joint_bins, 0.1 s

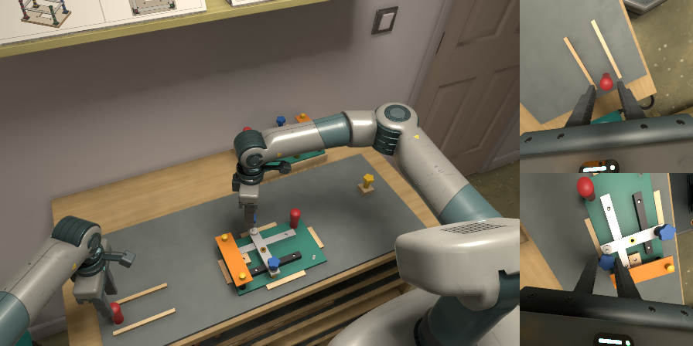R joints 93 11 -96 90 -87 85 -162, 593 40 120, 0 0 -100, -88 47 0, 32. L joints 99 72 -104 115 -90 84 -66, 503 438 109, 0 0 -100, -95 33 0, 45. Torso joints 673. Base. Camera -33 321 1014, 62 -30 -72, -41 -91 3

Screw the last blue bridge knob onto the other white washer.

128 129 128 130 127 127 129 51 128 128 128 128 128 128 128 90 128 128 128 128
